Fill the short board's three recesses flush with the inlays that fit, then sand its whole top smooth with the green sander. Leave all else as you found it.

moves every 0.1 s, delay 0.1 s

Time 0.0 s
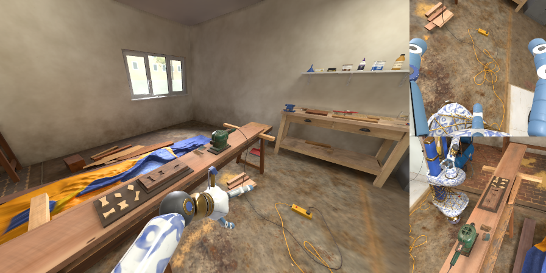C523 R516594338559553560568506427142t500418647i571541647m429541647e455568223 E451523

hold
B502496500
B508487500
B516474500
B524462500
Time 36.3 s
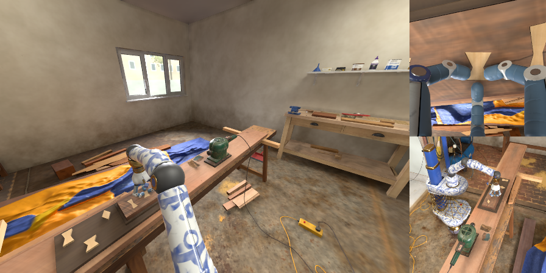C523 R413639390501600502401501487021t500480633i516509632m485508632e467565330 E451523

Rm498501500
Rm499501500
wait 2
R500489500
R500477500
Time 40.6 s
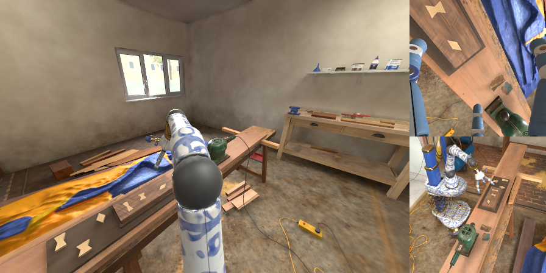C523 R442586399462586535527475593142t500418647i572541646m429541646e490541301 E451523

B499454500
B498449500
B498446499
B498444499
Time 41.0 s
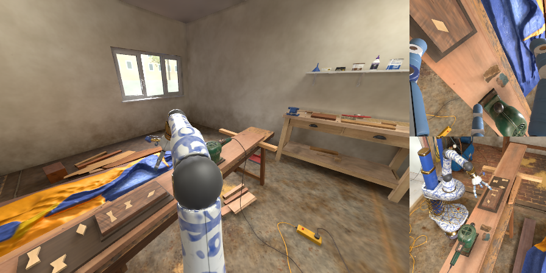C523 R442586399462586534527475593142t500418647i572541646m429541646e490541300 E451523

B499441500
B499440500
B498442500
B498444500
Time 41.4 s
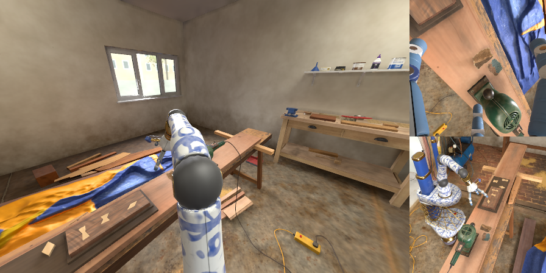C523 R442587399462586534527475593142t500418647i572541646m429541646e490541300 E451523

B498446500
B499450499
B499456499
B499462500
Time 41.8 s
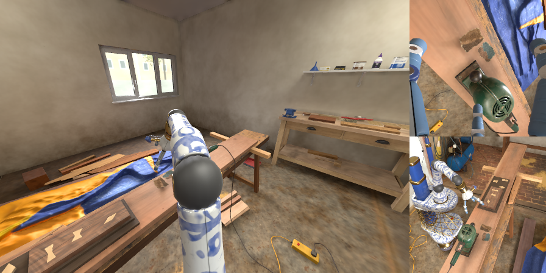C523 R442587399462586534527475593142t500418647i572541646m429541646e490541300 E451523

B499468500
B499475500
B499482500
B500490500
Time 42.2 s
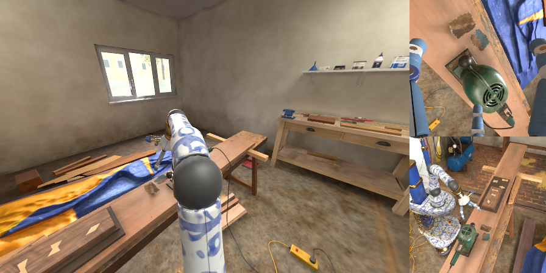C523 R442587399462586534527475593142t500418647i572541646m429541646e490541300 E451523

hold
hold
hold
hold
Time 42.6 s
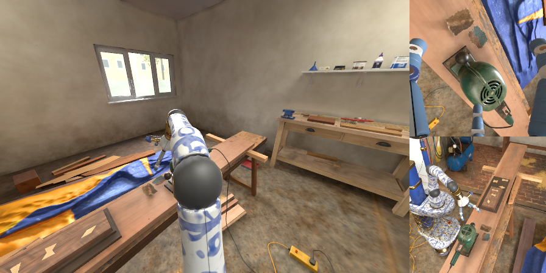C523 R442586399462586534527475593142t500418647i572541646m429541646e490541300 E451523

hold
hold
R512504507
R526509515
R540514523
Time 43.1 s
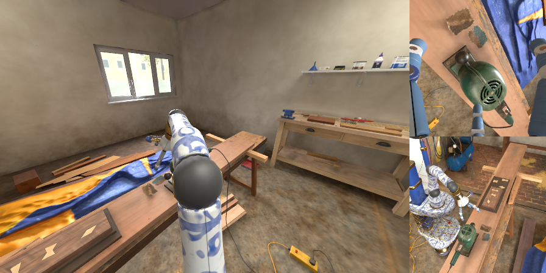C523 R444587400462586534527475593142t500418647i572541646m429541646e490542301 E451523

R546518526
R547525527
R544530524
R533528518501500500500
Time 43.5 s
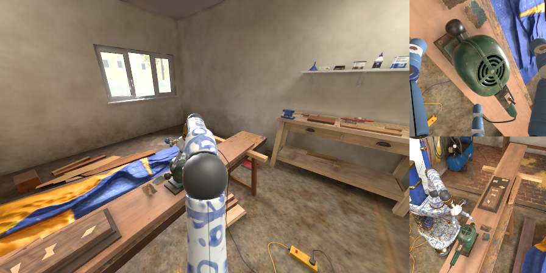C523 R462595410462586534527475593142t500418647i572541646m429541646e494544308 E451523

R522521512
R510511506
R504504502
R500500500
